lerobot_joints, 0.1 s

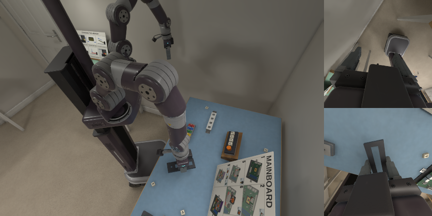R joints 34 36 38 103 0 2 -38, 316 -360 68, 1 -1 -100, 8 -100 1, 45. L joints 42 18 32 100 0 30 -42, 327 426 208, 0 0 -100, 0 -100 0, 94. Torso joints 849. Base. Camera 303 -645 805, -6 67 -74, 99 -5 -13
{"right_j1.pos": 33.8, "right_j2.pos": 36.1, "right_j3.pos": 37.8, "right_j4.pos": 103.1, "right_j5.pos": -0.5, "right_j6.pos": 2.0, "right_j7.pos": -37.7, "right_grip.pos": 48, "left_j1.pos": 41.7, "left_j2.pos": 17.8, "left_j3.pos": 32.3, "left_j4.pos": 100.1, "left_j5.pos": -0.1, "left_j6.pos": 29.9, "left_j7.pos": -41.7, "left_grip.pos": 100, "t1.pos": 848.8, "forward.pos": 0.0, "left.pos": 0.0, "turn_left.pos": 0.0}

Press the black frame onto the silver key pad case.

{"right_j1.pos": 24.6, "right_j2.pos": 31.3, "right_j3.pos": 42.8, "right_j4.pos": 102.3, "right_j5.pos": 1.9, "right_j6.pos": 3.3, "right_j7.pos": -43.9, "right_grip.pos": 37, "left_j1.pos": 41.7, "left_j2.pos": 18.9, "left_j3.pos": 29.6, "left_j4.pos": 101.8, "left_j5.pos": 0.0, "left_j6.pos": 29.8, "left_j7.pos": -41.7, "left_grip.pos": 100, "t1.pos": 846.3, "forward.pos": 0.0, "left.pos": -0.1, "turn_left.pos": 0.0}
